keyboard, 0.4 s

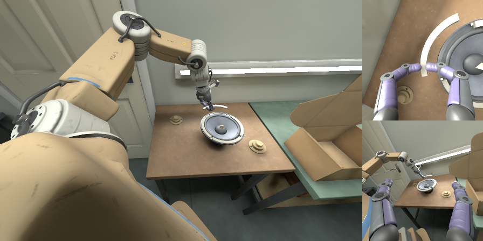R 367 169 25, -32 7 94, 89 36 28, 126, tips 0 -74 146, 0 74 147. L 137 417 518, 28 93 23, 51 6 -86, 7, tips 0 13 130, 0 -10 131. Base. Head 47 45. Camera 523, 0 71 71, 100 0 0

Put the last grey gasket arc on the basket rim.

L> d9 f7 s31 k3 l1 x7 thumb 0 1 1 index 0 -2 2
